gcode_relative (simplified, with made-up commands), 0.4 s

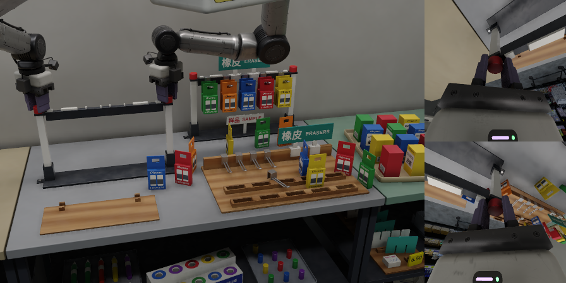R 321 -88 1096, 0 1 -100, 8 -100 -1, 27. L 519 230 1097, 1 -1 -100, -95 -30 -1, 28. Base. Camera -715 779 1583, 63 -65 -43, -72 -70 0

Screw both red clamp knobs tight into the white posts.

T1 G91 G1 X0.0 Y0.0 Z0.0 A0.0 B0.0 C0.0 S42.3
T2 G91 G1 X0.0 Y0.0 Z0.0 A0.0 B0.0 C0.0 S42.4
